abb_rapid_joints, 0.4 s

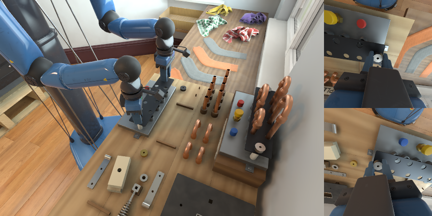R joints -13 6 100 0 -106 167, 460 -129 86, 0 0 -100, -44 90 0, 25. L joints -13 6 100 0 -106 -167, 458 131 86, 0 0 -100, 0 100 0, 27. Torso joints 793. Base. Camera 736 -473 628, -30 59 -75, 91 42 -3
T_ROB_R: MoveAbsJ [-12.9,5.8,99.7,0.0,-105.6,166.9], vmax, fine, tool0;
T_ROB_R: g_MoveTo 25.2;
T_ROB_L: MoveAbsJ [-12.6,5.6,100.0,0.0,-105.8,-167.2], vmax, fine, tool0;
T_ROB_L: g_MoveTo 26.8;
Set_torso [792.7];
Set_base [0.0,0.0,0.0];

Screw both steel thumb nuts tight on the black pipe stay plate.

T_ROB_R: MoveAbsJ [-13.2,5.7,99.8,-0.5,-105.4,167.0], vmax, fine, tool0;
T_ROB_R: g_MoveTo 36.2;
T_ROB_L: MoveAbsJ [-12.6,5.7,100.0,0.0,-105.8,-167.1], vmax, fine, tool0;
T_ROB_L: g_MoveTo 41.8;
Set_base [0.0,-0.2,0.0];
